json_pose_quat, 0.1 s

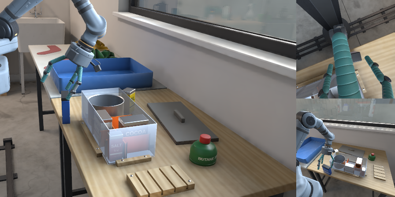R 336 48 131, -50 8 -86, -29 92 25, 128. Base. Camera 166 -1205 554, 39 86 -34, 92 -39 5
{"arm": {"position": [0.336, 0.048, 0.131], "rotation": [0.249, 0.178, -0.948, -0.087], "gripper": 0.128}, "base": [0.000, 0.000, 0.000]}

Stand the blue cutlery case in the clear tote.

{"arm": {"position": [0.335, 0.048, 0.129], "rotation": [0.247, 0.179, -0.949, -0.086]}}
